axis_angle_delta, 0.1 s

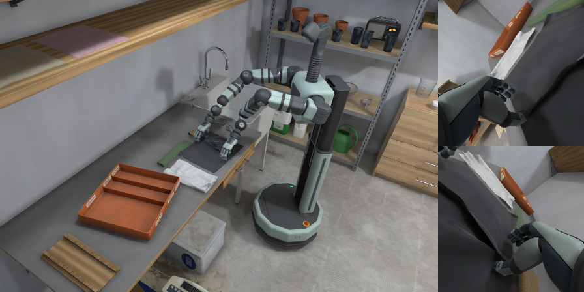R 661 -47 871, 18 15 -97, 74 63 23, 53, tips 12 6 104, 18 71 105, 3 72 105, -10 72 103. L 530 128 874, 9 13 -99, -68 -72 -16, 44, tips 13 -11 104, 18 -68 105, 3 -68 105, -10 -68 102. Base. Camera 744 1485 2039, -10 -78 -62, -99 10 3

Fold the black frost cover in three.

right position: 0.6 0.6 -0.1; rotation: 0.61 -0.64 0.46 1.1; gripper: 5.2; thumb: 0.0 0.1 0.0; index: 0.0 0.0 0.0; middle: 0.0 0.1 0.0; ring: 0.0 0.0 0.0
left position: 0.0 0.0 0.0; gripper: 4.5; thumb: 0.0 0.0 0.0; index: 0.0 0.0 0.0; middle: 0.0 0.0 0.0; ring: 0.0 0.0 0.0
base: 0.0 0.0 0.0
